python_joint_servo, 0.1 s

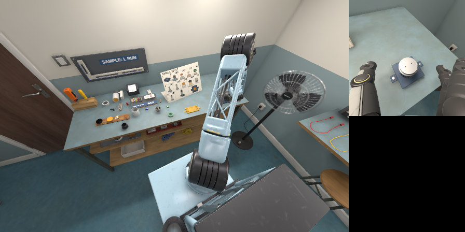R joints 42 50 -20 107 -40 -35 126, 563 -669 78, 59 -49 -64, -63 -78 1, 152, tips 0 -92 176, 30 122 159, 0 90 178, -30 125 157. Torso joints 563. Base. Camera 8 169 858, 55 -27 -79, -44 -90 0
arm.servo_j([0.736, 0.870, -0.344, 1.871, -0.702, -0.602, 2.199])
arm.gripper.move(0.152)
arm.move_thumb(0.000, -0.092, 0.176)
arm.move_index(0.030, 0.122, 0.159)
arm.move_middle(0.000, 0.090, 0.178)
arm.move_ring(-0.030, 0.125, 0.157)
torso.move(0.563)
base.move(0.000, 0.000, 0.000)

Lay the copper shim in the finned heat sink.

arm.servo_j([0.678, 0.799, -0.358, 1.946, -0.709, -0.562, 2.144])
arm.gripper.move(0.146)
arm.move_thumb(0.000, -0.085, 0.176)
arm.move_index(0.030, 0.126, 0.156)
arm.move_middle(0.000, 0.082, 0.178)
arm.move_ring(-0.030, 0.124, 0.157)
